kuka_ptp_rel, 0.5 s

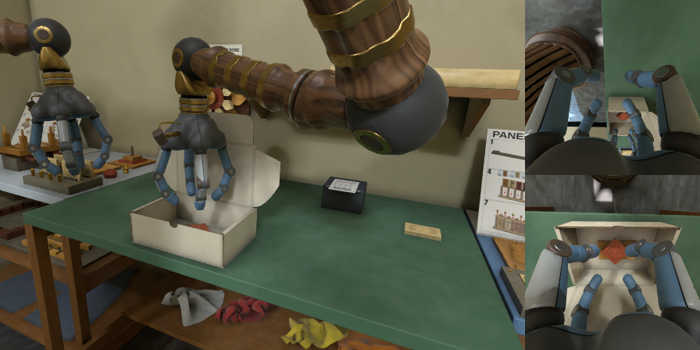R joints 32 49 -90 109 51 -102 27, 544 1 118, 0 0 -100, 69 72 0, 70, tips 0 -45 178, 45 0 179, 0 45 179, -45 0 179. L joints 80 65 -106 127 66 -87 -85, 491 302 155, 0 -14 -99, 70 71 -10, 68, tips 0 44 179, 43 0 179, 0 -44 179, -43 0 178. Torso joints 414. Base. Camera -14 -394 360, 89 38 -27, 40 -91 4

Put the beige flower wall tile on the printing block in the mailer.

R: PTP_REL {A1 16.40, A2 1.47, A3 -5.81, A4 5.97, A5 0.87, A6 0.94, A7 -7.93}
R: GRIP(28.9)
R: SET_thumb({thumb_x 0.0, thumb_y 19.9, thumb_z 0.1})
R: SET_index({index_x -19.2, index_y 0.0, index_z 0.3})
R: SET_middle({middle_x 0.0, middle_y -19.2, middle_z 0.3})
R: SET_ring({ring_x 19.2, ring_y 0.0, ring_z 0.2})
L: PTP_REL {A1 0.08, A2 0.03, A3 0.05, A4 -0.05, A5 0.11, A6 0.03, A7 -0.14}
L: GRIP(68.3)
